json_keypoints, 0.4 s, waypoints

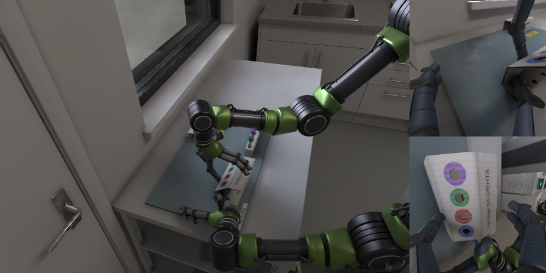R 566 -44 94, -64 23 -73, -69 24 68, 114, tips 0 -69 143, 12 62 146, -12 61 147. L 655 27 29, 58 -72 -38, -80 -59 -11, 126, tips 0 75 145, 12 -74 147, -12 -74 147. Base. Camera 569 561 778, 10 -75 -65, -99 -9 -5
{"right": {"points": [643.0, -71.7, 181.6, 612.2, -60.5, 48.2, 519.7, -28.5, 139.4], "thumb": [0.0, -69.1, 143.5], "index": [11.5, 62.1, 146.5], "middle": [-11.5, 61.5, 146.8]}, "left": {"points": [586.0, 113.5, 75.0, 596.7, -15.9, 21.3, 714.0, 69.9, 36.8], "thumb": [0.0, 75.4, 145.4], "index": [11.5, -74.1, 146.5], "middle": [-11.5, -74.1, 146.5]}, "base": [0.0, 0.0, 0.000]}

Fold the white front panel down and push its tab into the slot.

{"right": {"points": [646.7, -63.4, 181.3, 609.4, -50.2, 53.9, 529.1, -22.1, 133.7], "thumb": [0.0, -61.4, 145.7], "index": [11.5, 62.4, 146.8], "middle": [-11.5, 61.9, 146.7]}, "left": {"points": [583.5, 111.6, 66.7, 595.2, -15.3, 7.6, 712.3, 69.0, 30.3], "thumb": [0.0, 73.5, 146.3]}, "base": [-0.4, -0.4, 0.000]}
